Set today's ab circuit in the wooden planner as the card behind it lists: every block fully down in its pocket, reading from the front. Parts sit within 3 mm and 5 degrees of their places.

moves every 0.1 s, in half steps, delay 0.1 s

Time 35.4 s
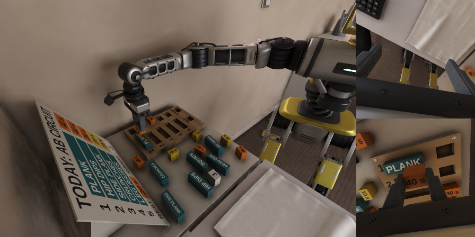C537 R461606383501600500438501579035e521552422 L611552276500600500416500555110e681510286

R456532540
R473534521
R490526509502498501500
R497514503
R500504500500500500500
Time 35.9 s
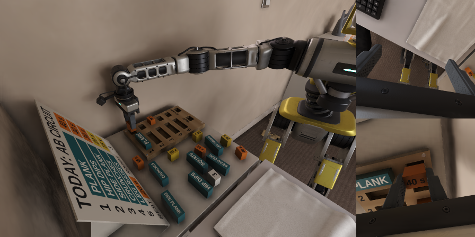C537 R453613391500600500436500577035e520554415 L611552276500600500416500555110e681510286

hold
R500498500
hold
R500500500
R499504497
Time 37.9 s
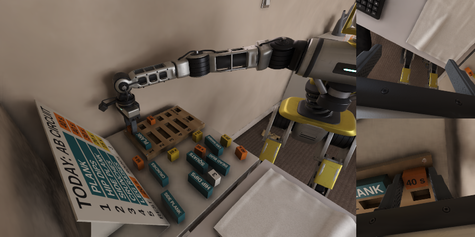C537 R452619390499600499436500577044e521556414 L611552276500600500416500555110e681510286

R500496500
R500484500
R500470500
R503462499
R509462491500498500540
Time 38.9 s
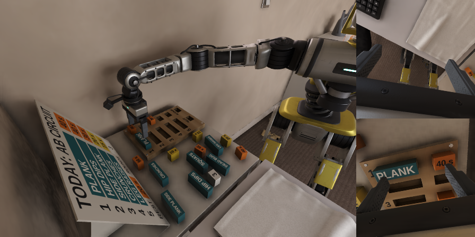C537 R467610377499600499436500576096e521554425 L611552276500600500416500555110e681510286

R590500415501498498500e501496498
R590500415
R591500413
R590502415498498499500
R590500415
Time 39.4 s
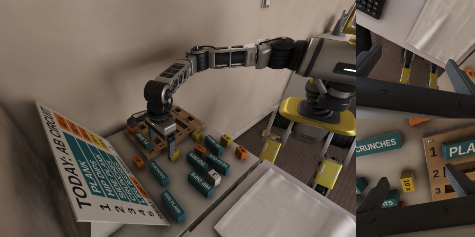C537 R492610353499600499434500576096e521555420 L611552276500600500416500555110e681510286

R590500415501498498500
R587502416
R580508422
R568512434
R549514454
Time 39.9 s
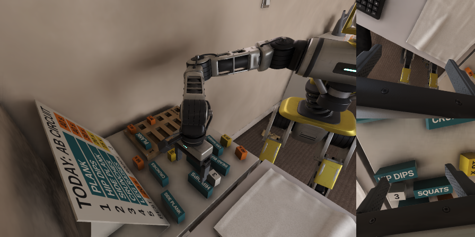C537 R515612331500600500434500575096e522558403 L611552276500600500416500555110e681510286

R529514474
R511508490
hold
R500500500
R500500500500498500500
hold
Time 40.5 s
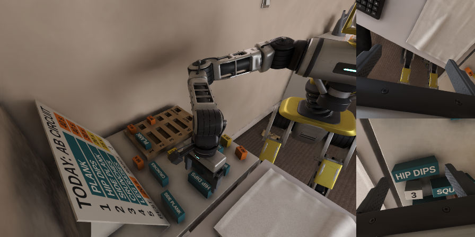C537 R519613328500600500434500575096e522560400 L611552276500600500416500555110e681510286

hold
R500510500
R500520500
R499526502
R500526500
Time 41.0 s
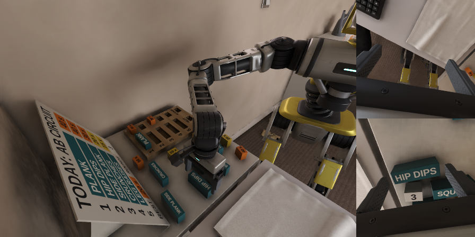C537 R519616328500600500433500574096e523561400 L611552276500600500416500555110e681510286

R500522500
R500514500500500500460
R500506500500500500460
R500502500500500500460
R500502500500500500490
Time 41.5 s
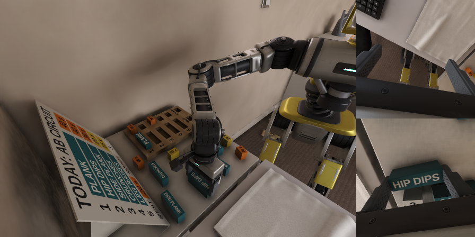C537 R519620328500600500433500574083e523562400 L611552276500600500416500555110e681510286

R500500500500500500490
R499488502500500500490
R495472507
R478446525
R461432548500502500500
R442444573
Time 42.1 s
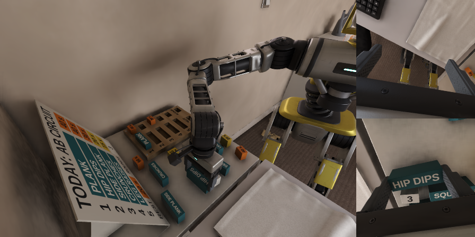C537 R515612332500600500433500575083e521558406 L611552276500600500416500555110e681510286

R429464591500502500500
R421482599
R418496602500502500500
R418504602
R418508602500502500500
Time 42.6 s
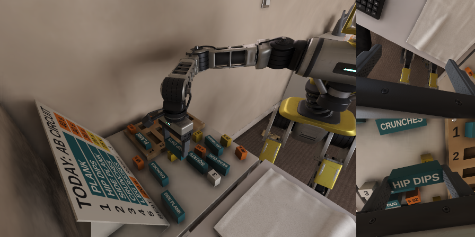C537 R495605358500600499435500576083e522553427 L611552276500600500416500555110e681510286

R423520595
R432532584502502501500
R451534561502502501500
R470526537
R486512518
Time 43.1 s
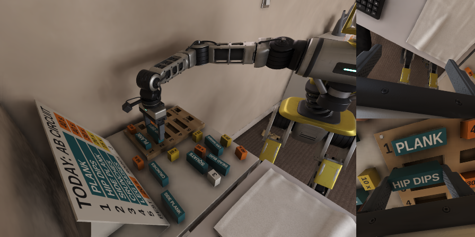C537 R477612380500600500436500577083e524552435 L611552276500600500416500555110e681510286

hold
hold
hold
R501502498
R501506498
R501508498
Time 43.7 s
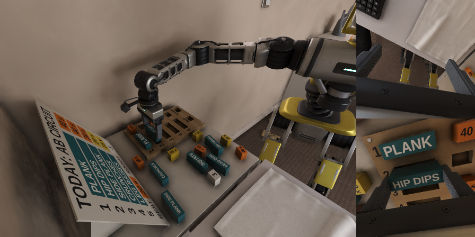C537 R476613381500600500436500577083e524552435 L611552276500600500416500555110e681510286

R500510500
R500512500
R500510500
R500510500
R500510500
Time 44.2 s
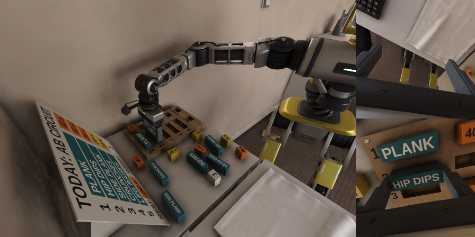C537 R476616381500600500436500577083e524553435 L611552276500600500416500555110e681510286

R500510500
R500510500
hold
hold
R500500500498500499510
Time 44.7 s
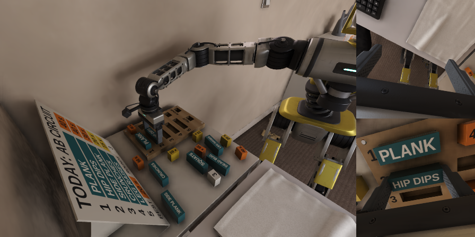C537 R476618381500600500436500577083e524553434 L611552276500600500416500555110e681510286

R500500500500500500509
R500500500500500500500
hold
hold
R500490500
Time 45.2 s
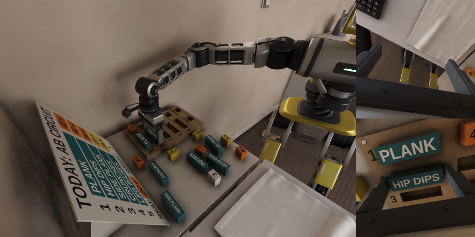C537 R476618381500600500436500577092e524553434 L611552276500600500416500555110e681510286

R500478500
R500468500
R503462499500500500460
R522472494500502500460
R546488490500506500467
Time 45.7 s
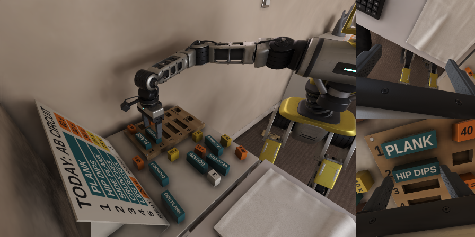C537 R478610380500600499436500577052e524551436 L611552276500600500416500555110e681510286

R571498483500508500500
R596500477500510500500
R611500472501514498500
R613500471501514498500
R613502471501514498500
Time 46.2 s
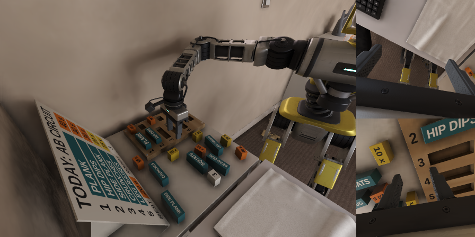C537 R504610374500600500445500584048e526549442 L611552276500600500416500555110e681510286

R613500471500514500500
R615500472498514499500
R615500472499514497500e491508476
R613502471501512498500e486512463
R613500471501512498500e484516447
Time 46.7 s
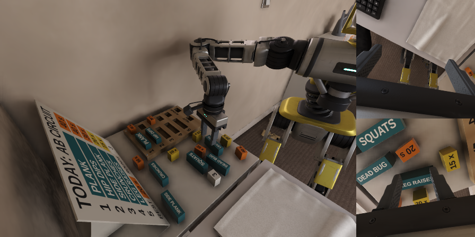C537 R536610366500600500456500590048e524551438 L611552276500600500416500555110e681510286

R608504473501514498500
R598510476500512500500
R578516482501510498500
R550514487
R525510493498504499500
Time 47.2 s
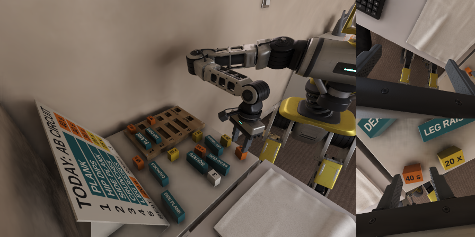C537 R559613360500600500465500594048e522558422 L611552276500600500416500555110e681510286

hold
hold
R500500500
hold
R500504500500498500500
R500512500503496499500
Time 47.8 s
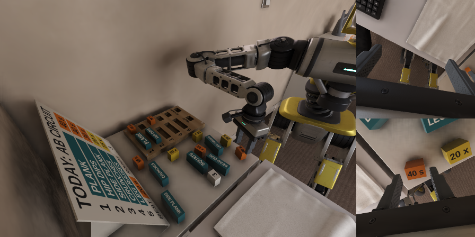C537 R561614360500600499465501594048e522559422 L611552276500600500416500555110e681510286

R500522500503494499500
R500526500
R500524500
R500518500
R500512500500500500460
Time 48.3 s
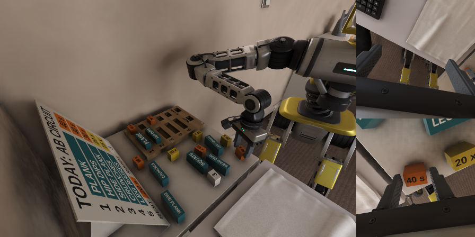C537 R561620360500600501463500593048e522561421 L611552276500600500416500555110e681510286

R500506500500500500460
R500502500500500500460
R500500500500500500490
R500496500500500500490
R497484501500500500490
R489466504
